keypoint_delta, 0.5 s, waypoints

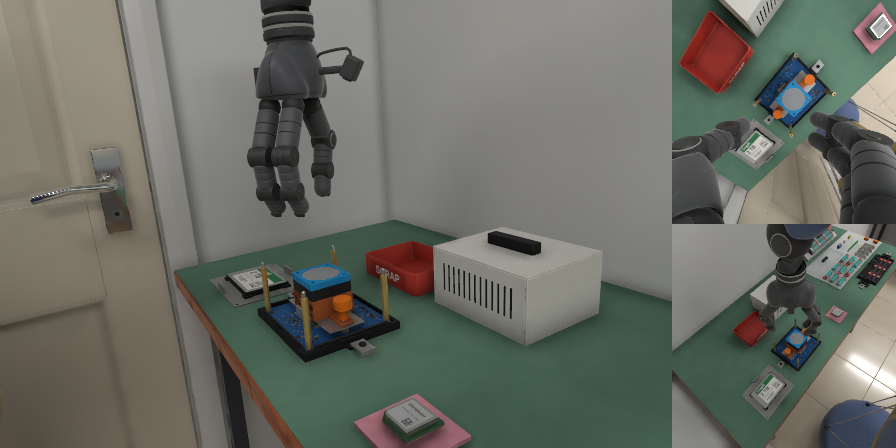R -49 107 586, 0 100 0, -38 0 -92, 78, tips 0 -56 176, 15 43 178, -15 45 178. Camera 277, -2 25 97, 100 8 0

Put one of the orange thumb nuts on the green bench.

R492504518518500426481500573t500522500i500483500m500478500
